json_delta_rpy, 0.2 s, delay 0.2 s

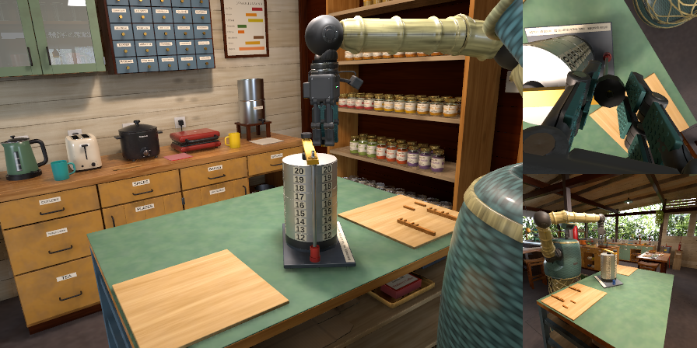R 571 53 353, 0 0 -100, -69 73 0, 31. Camera -212 561 529, 88 -38 -27, -41 -91 -6

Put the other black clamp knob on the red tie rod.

{"arm": {"grip": 0.18}}
